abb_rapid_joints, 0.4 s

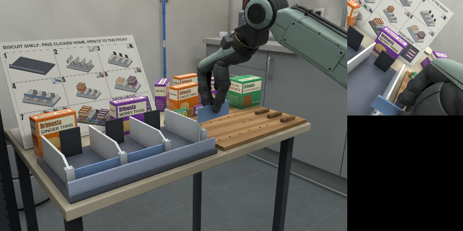R joints -19 -1 119 -8 -80 11, 536 146 917, 3 0 -100, 99 11 3, 0, tips 19 46 149, 31 63 150, 7 64 150, -14 52 68. Torso joints 712. Base. Camera -114 630 1151, 83 -47 -31, -50 -87 -1
MoveAbsJ [-18.8,-1.2,118.7,-7.9,-79.9,11.1], vmax, fine, tool0;
g_MoveTo 0.0;
Set_thumb [19.3,46.1,148.6];
Set_index [30.7,62.6,150.3];
Set_middle [7.5,63.7,149.9];
Set_ring [-13.8,52.0,67.8];
Set_torso [712.3];
Set_base [0.0,0.0,0.0];

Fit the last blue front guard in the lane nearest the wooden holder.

MoveAbsJ [-30.8,1.7,113.8,-14.8,-79.3,22.0], vmax, fine, tool0;
Set_thumb [21.5,61.2,143.5];
Set_index [29.0,55.0,147.4];
Set_middle [7.1,57.0,146.8];
Set_ring [-13.8,52.1,67.8];
